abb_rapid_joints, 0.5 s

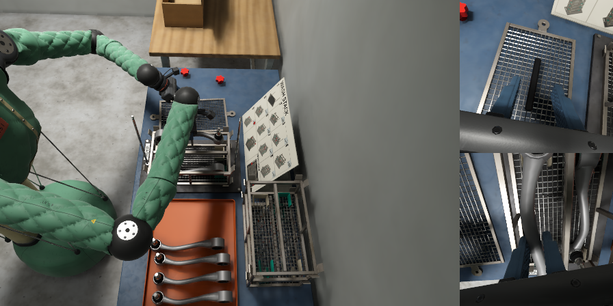R joints 85 23 -90 100 -95 89 70, 742 59 160, 0 -1 -100, 11 -99 1, 19. L joints 30 51 -38 128 -152 83 53, 722 279 119, 67 1 -75, 2 -100 1, 45. Torso joints 600. Base. Camera 784 -694 1221, 9 53 -85, 100 -8 5
T_ROB_R: MoveAbsJ [84.9,23.0,-89.5,99.6,-95.4,89.4,70.5], vmax, fine, tool0;
T_ROB_R: g_MoveTo 19.0;
T_ROB_L: MoveAbsJ [30.4,51.3,-38.0,127.7,-151.8,83.3,53.1], vmax, fine, tool0;
T_ROB_L: g_MoveTo 44.6;
Set_torso [600.4];
Set_base [0.0,0.0,0.0];

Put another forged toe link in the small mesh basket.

T_ROB_R: MoveAbsJ [81.0,22.6,-92.9,98.2,-100.2,85.0,70.2], vmax, fine, tool0;
T_ROB_R: g_MoveTo 0.0;
T_ROB_L: MoveAbsJ [30.4,51.3,-38.0,127.7,-151.9,83.2,53.2], vmax, fine, tool0;
Set_torso [601.7];
